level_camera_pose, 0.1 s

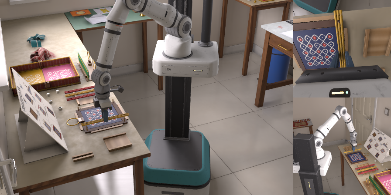R -223 982 1441, 0 100 1, 37 1 -93, 19. Base. Camera 1037, -1 52 86, 100 2 0
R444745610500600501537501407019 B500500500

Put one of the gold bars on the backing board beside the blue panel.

R444746610500600501537501407000
